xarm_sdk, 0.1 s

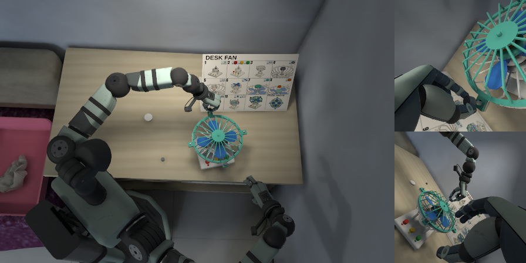R 458 -329 310, 14 36 -92, 33 86 39, 52, tips 13 7 105, 20 72 105, 6 72 105, -8 34 55. L 621 21 204, -1 1 -100, -64 77 2, 5, tips 12 -25 105, 13 -49 106, 6 -37 55, -8 -35 49. Base. Camera 80 -349 1580, 29 23 -93, 72 -70 5
right.set_servo_cartesian([457.7, -328.9, 310.0, 157.1, -0.3, 159.0])
right.set_gripper_position(553)
right.move_thumb(12.8, 6.7, 104.7)
right.move_index(20.0, 71.6, 105.3)
right.move_middle(5.7, 71.9, 105.4)
right.move_ring(-8.2, 33.7, 55.4)
left.set_servo_cartesian([620.8, 20.9, 203.6, 179.0, 0.1, -140.2])
left.set_gripper_position(53)
left.move_thumb(12.5, -25.2, 104.8)
left.move_index(13.2, -48.7, 106.1)
left.move_middle(5.6, -36.8, 55.3)
left.move_ring(-8.4, -35.0, 48.5)
base.move(0.0, 0.0, 0.0)

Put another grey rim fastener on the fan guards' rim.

right.set_servo_cartesian([457.8, -328.8, 310.0, 157.2, -0.3, 159.0])
right.set_gripper_position(550)
right.move_thumb(13.1, 6.6, 104.7)
right.move_index(20.0, 71.7, 105.6)
right.move_middle(5.7, 72.1, 105.4)
right.move_ring(-8.2, 33.9, 54.6)
left.set_servo_cartesian([622.5, 19.6, 197.9, 179.9, 0.3, -140.2])
left.set_gripper_position(0)
left.move_thumb(13.2, -33.1, 102.8)
left.move_index(14.6, -41.1, 104.0)
left.move_middle(5.5, -36.7, 55.1)
